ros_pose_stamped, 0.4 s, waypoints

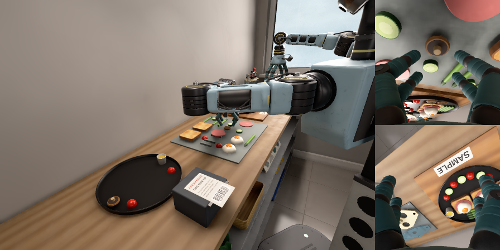R 564 -216 219, 0 0 -100, 0 100 0, 112, tips 19 -66 131, 19 66 131, -19 66 131, -19 -66 131. L 480 187 47, 27 -21 -94, 62 79 0, 46, tips 19 31 131, 19 -31 131, -19 -31 131, -19 31 131. Base. Camera -271 673 418, 87 -30 -39, -35 -93 -8
right_pose: {position: {x: 0.5636, y: -0.2161, z: 0.2186}, orientation: {x: -0.001, y: -1.000, z: 0.001, w: 0.001}}
right_gripper: {position: 0.1117}
right_thumb: {thumb_x: 0.0186, thumb_y: -0.0659, thumb_z: 0.1312}
right_index: {index_x: 0.0186, index_y: 0.0657, index_z: 0.1312}
right_middle: {middle_x: -0.0186, middle_y: 0.0657, middle_z: 0.1312}
right_ring: {ring_x: -0.0186, ring_y: -0.0657, ring_z: 0.1312}
left_pose: {position: {x: 0.4796, y: 0.1874, z: 0.0473}, orientation: {x: 0.323, y: 0.930, z: -0.056, w: 0.165}}
left_gripper: {position: 0.0461}
left_thumb: {thumb_x: 0.0188, thumb_y: 0.0310, thumb_z: 0.1307}
left_index: {index_x: 0.0186, index_y: -0.0313, index_z: 0.1308}
left_middle: {middle_x: -0.0186, middle_y: -0.0311, middle_z: 0.1310}
left_ring: {ring_x: -0.0186, ring_y: 0.0310, ring_z: 0.1306}
base: {forward: 0.0000, left: 0.0000, turn_left: 0.000}

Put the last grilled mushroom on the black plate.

right_pose: {position: {x: 0.5638, y: -0.2161, z: 0.2185}, orientation: {x: -0.001, y: -1.000, z: 0.001, w: 0.001}}
left_pose: {position: {x: 0.4796, y: 0.1875, z: 0.0276}, orientation: {x: 0.323, y: 0.930, z: -0.057, w: 0.165}}
left_gripper: {position: 0.0466}
left_thumb: {thumb_x: 0.0188, thumb_y: 0.0305, thumb_z: 0.1308}
left_index: {index_x: 0.0186, index_y: -0.0309, index_z: 0.1308}
left_middle: {middle_x: -0.0186, middle_y: -0.0308, middle_z: 0.1310}
left_ring: {ring_x: -0.0186, ring_y: 0.0307, ring_z: 0.1307}
base: {forward: -0.0001, left: -0.0001, turn_left: 0.000}
